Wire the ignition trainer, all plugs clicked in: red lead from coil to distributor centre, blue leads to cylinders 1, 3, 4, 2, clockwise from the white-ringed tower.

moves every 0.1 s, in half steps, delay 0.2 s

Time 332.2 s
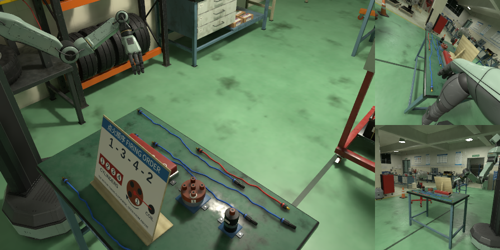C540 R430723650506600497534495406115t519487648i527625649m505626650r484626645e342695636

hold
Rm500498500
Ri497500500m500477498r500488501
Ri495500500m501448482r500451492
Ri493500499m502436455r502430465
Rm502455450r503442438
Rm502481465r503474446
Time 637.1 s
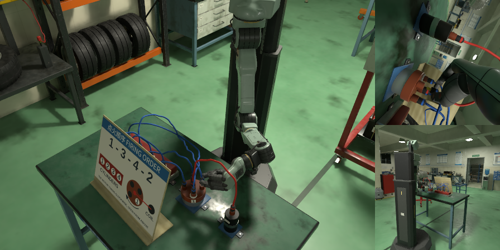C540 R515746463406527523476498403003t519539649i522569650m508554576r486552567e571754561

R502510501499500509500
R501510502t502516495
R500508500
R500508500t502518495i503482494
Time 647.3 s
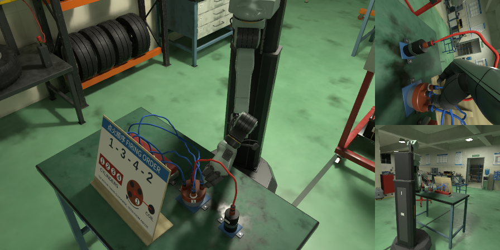C540 R522740462446583513475499403019t519532649i519587651m507552589r486548579e563747549

hold
R498502501
hold
hold
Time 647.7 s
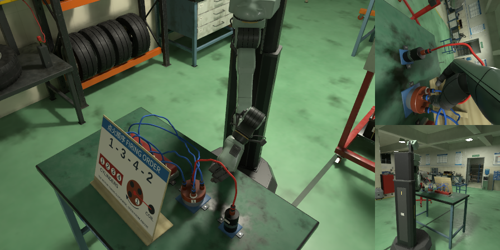C540 R525737461446583514475500403016t519531649i520582650m507552589r486548579e564745546

R503500503t500499500i499500500
R523496514t500497500i499502500
R546490526
R565480535t500495500i499504500
R574472538t501499500i500501500
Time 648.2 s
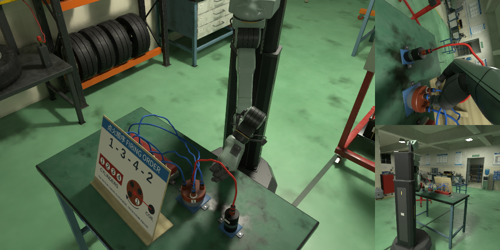C540 R528736463446583514475500403019t519530649i520583650m507552589r486548579e567746548

R579464541497498503500t501496500i500503500
R579458541493496504500t500499500i500501500
R574454538490496507500t500496500i500504500
R567454534488496510500t500499500i500501500
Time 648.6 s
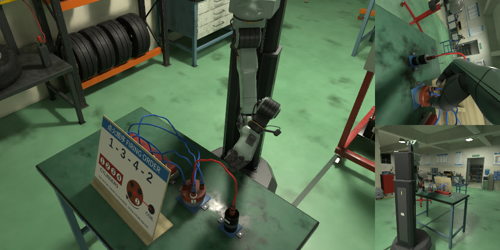C540 R545729472444583510477496403024t520526649i520586650m507553590r486548579e575747550

R557460529490496507500t500496500i500504500
R549464525492496507500t500499500i499501500
R539470519494498506500t500496500i499504500
R532476515495500506500t500494500i499506500
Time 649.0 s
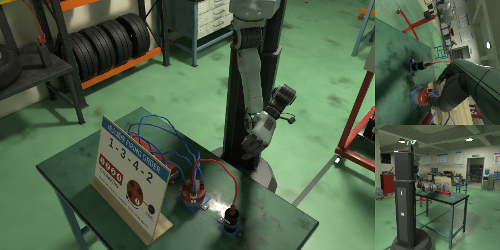C540 R558720478440580501481486403028t519523649i520589650m507553590r486548579e584748553

R517486509t500490500i500509500
R505496503500500500500t500491500i500509500
Rt500494500
hold
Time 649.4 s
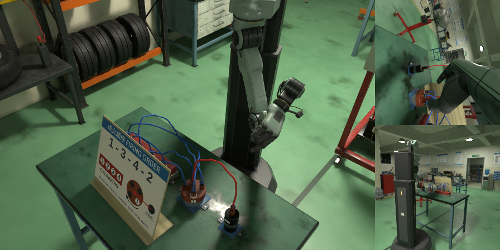C540 R564715481437578498482483403040t519515649i519597650m507553590r486548579e587748553

hold
hold
hold
hold
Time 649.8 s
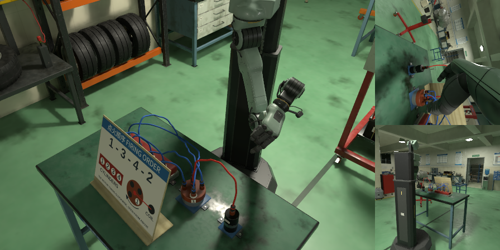C540 R564716481437578498482483403046t519511649i519601650m507553590r486548579e587748553

hold
hold
hold
hold
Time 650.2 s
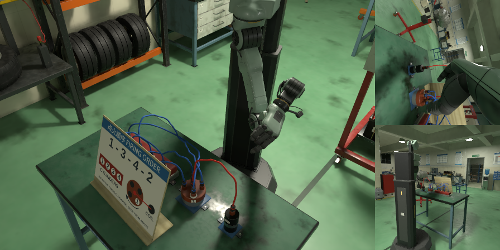C540 R564716481437578498482483403046t519511649i519601650m507553590r486548579e587748553

hold
hold
hold
hold
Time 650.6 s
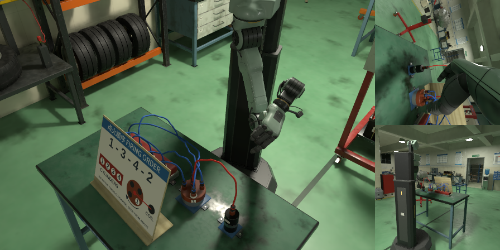C540 R564716481437578498482483403046t519511649i519601650m507553590r486548579e587748553

done
